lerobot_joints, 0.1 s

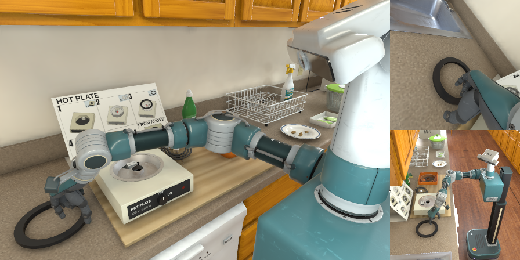R joints 96 -9 -90 69 72 -68 48, 544 279 44, -7 -4 -100, 82 56 -8, 46, tips 15 5 124, 14 89 126, 6 43 74, -10 41 66, -22 40 59. Torso joints 620. Base. Camera -20 322 493, 72 -57 -40, -62 -79 0
{"j1.pos": 95.7, "j2.pos": -8.9, "j3.pos": -90.0, "j4.pos": 69.2, "j5.pos": 72.1, "j6.pos": -68.1, "j7.pos": 48.1, "grip.pos": 48, "thumb_x.pos": 14.6, "thumb_y.pos": 5.2, "thumb_z.pos": 123.9, "index_x.pos": 14.5, "index_y.pos": 88.5, "index_z.pos": 125.9, "middle_x.pos": 6.2, "middle_y.pos": 43.2, "middle_z.pos": 74.0, "ring_x.pos": -9.9, "ring_y.pos": 40.7, "ring_z.pos": 66.0, "little_x.pos": -21.6, "little_y.pos": 39.6, "little_z.pos": 59.2, "t1.pos": 619.7, "forward.pos": 0.0, "left.pos": 0.0, "turn_left.pos": 0.0}

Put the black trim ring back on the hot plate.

{"j1.pos": 95.2, "j2.pos": -8.8, "j3.pos": -90.3, "j4.pos": 69.4, "j5.pos": 71.6, "j6.pos": -67.8, "j7.pos": 48.4, "grip.pos": 42, "thumb_x.pos": 14.7, "thumb_y.pos": 12.2, "thumb_z.pos": 123.9, "index_x.pos": 14.5, "index_y.pos": 85.5, "index_z.pos": 124.9, "middle_x.pos": 6.2, "middle_y.pos": 43.6, "middle_z.pos": 73.4, "ring_x.pos": -9.9, "ring_y.pos": 40.7, "ring_z.pos": 66.1, "little_x.pos": -21.3, "little_y.pos": 39.6, "little_z.pos": 58.9, "t1.pos": 619.7, "forward.pos": 0.0, "left.pos": 0.1, "turn_left.pos": 0.0}
